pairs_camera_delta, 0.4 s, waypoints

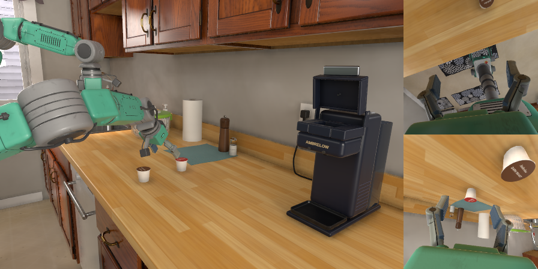R -127 63 995, 27 61 75, -88 -17 45, 82. L -372 -61 973, -2 97 23, 46 21 -86, 116. Base. Camera 398, 2 -97 -23

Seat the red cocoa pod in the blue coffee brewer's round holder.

R: position x=+32 y=+11 z=+86 rotation rx=+7.1 ry=-4.7 rz=-7.5 | L: position x=-1 y=-1 z=+1 rotation rx=-0.1 ry=+0.0 rz=-0.1
